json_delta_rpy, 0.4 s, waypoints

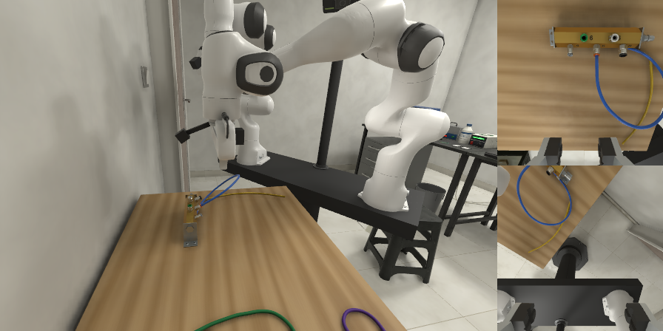R 512 -130 372, 0 0 -100, 0 -100 0, 80. L 683 59 202, 0 0 -100, -61 -79 0, 32. Camera 1062 452 393, -73 -59 -35, -64 77 4

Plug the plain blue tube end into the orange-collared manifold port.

{"done": true}
